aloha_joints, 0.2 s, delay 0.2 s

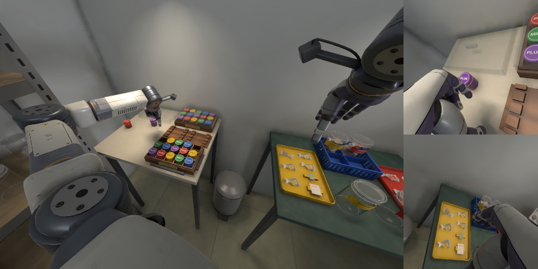R joints 117 21 -85 100 -99 93 -101, 519 -1 335, 0 0 -100, 100 0 0, 96, tips 15 -12 123, 21 106 124, 4 106 125, -13 107 122, -28 104 102. L joints 79 92 -85 95 54 -74 77, 448 659 97, -1 0 -100, -39 -92 0, 33, tips 15 -14 124, 15 -80 126, 6 -44 74, -10 -40 66, -22 -39 59. Torso joints 643. Base. Camera 115 54 544, 58 49 -65, 64 -77 0
[1.378, 1.611, -1.476, 1.662, 0.940, -1.289, 1.339, 0.35, 0.015, -0.014, 0.124, 0.015, -0.080, 0.126, 0.006, -0.044, 0.074, -0.010, -0.040, 0.066, -0.022, -0.039, 0.059, 2.038, 0.360, -1.484, 1.754, -1.731, 1.623, -1.759, 1.00, 0.015, -0.012, 0.123, 0.021, 0.106, 0.124, 0.004, 0.106, 0.125, -0.013, 0.107, 0.122, -0.028, 0.104, 0.102, 0.643, 0.000, 0.000, 0.000]

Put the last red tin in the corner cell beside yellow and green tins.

[1.337, 1.656, -1.466, 1.418, 1.002, -1.166, 1.214, 0.35, 0.015, -0.014, 0.124, 0.015, -0.080, 0.126, 0.006, -0.044, 0.074, -0.010, -0.040, 0.066, -0.021, -0.039, 0.058, 2.038, 0.360, -1.484, 1.753, -1.731, 1.623, -1.760, 1.00, 0.015, -0.012, 0.123, 0.021, 0.106, 0.124, 0.004, 0.106, 0.125, -0.013, 0.107, 0.122, -0.028, 0.104, 0.102, 0.643, 0.000, 0.000, 0.000]
